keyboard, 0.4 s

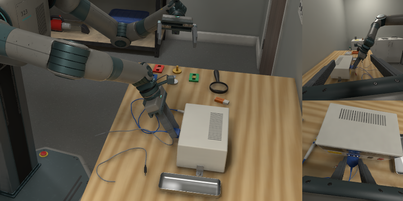R 99 966 1214, 49 87 -8, -17 0 -98, 41. L 114 749 1500, -3 13 -99, -100 -8 2, 128. Camera 1824, 1 57 82, 100 -2 0

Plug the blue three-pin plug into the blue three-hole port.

R> d9 s2 x10
